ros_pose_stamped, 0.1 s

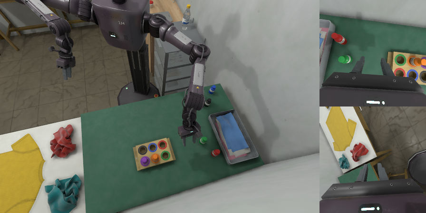R 433 -243 207, 49 -9 -87, -87 -11 -48, 28. L 602 566 132, 38 25 -89, 54 -84 0, 48. Base. Camera 875 442 996, -45 -10 -89, -27 96 3
right_pose: {position: {x: 0.4327, y: -0.2431, z: 0.2074}, orientation: {x: -0.712, y: 0.652, z: -0.219, w: 0.139}}
right_gripper: {position: 0.0284}
left_pose: {position: {x: 0.6019, y: 0.5662, z: 0.1325}, orientation: {x: -0.932, y: -0.276, z: -0.224, w: 0.066}}
left_gripper: {position: 0.0480}
base: {forward: 0.0000, left: 0.0000, turn_left: 0.000}

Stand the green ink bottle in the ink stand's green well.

right_pose: {position: {x: 0.4328, y: -0.2429, z: 0.2074}, orientation: {x: -0.712, y: 0.652, z: -0.219, w: 0.139}}
left_pose: {position: {x: 0.5743, y: 0.6046, z: 0.1313}, orientation: {x: -0.924, y: -0.308, z: -0.215, w: 0.075}}
left_gripper: {position: 0.0510}
base: {forward: -0.0001, left: 0.0001, turn_left: 0.000}
